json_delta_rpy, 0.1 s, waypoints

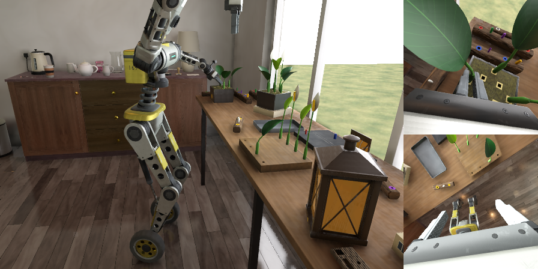R 428 -186 1303, 0 0 -100, 0 -100 0, 110. L 281 696 928, 60 42 -68, 57 -82 -1, 11. Base. Camera 509 -1439 1315, -16 92 -35, 98 17 1

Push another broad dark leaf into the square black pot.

{"right": {"position": {"x": 1.0, "y": 1.3, "z": -0.1}, "rotation": {"roll": -0.1, "pitch": 0.0, "yaw": 0.0}}, "left": {"position": {"x": 0.0, "y": 0.0, "z": -2.0}, "rotation": {"roll": -0.1, "pitch": -0.1, "yaw": 0.2}, "grip": 0.00}}
